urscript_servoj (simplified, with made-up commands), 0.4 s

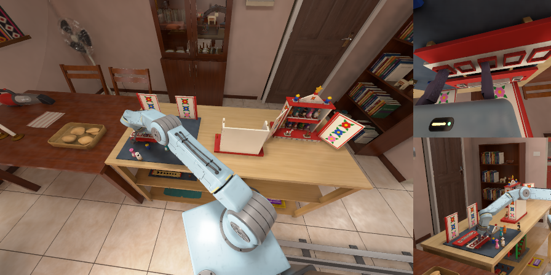R joints -26 72 13 45 -51 66 53, 720 333 40, 28 -13 -95, 42 91 0, 66. Torso joints 526. Base. Head -19 49. Camera 14 159 710, 62 -21 -76, -32 -95 0
servoj([-0.4557, 1.2507, 0.2289, 0.7898, -0.8872, 1.1604, 0.9170])
rq_move(20)
set_torso([0.526])
set_base([0.000, 0.000, 0.0000])
set_head([-0.3307, 0.8566])

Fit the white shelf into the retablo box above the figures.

servoj([-0.4533, 1.2485, 0.2276, 0.8020, -0.8867, 1.1496, 0.9248])
set_base([0.000, 0.000, -0.0001])
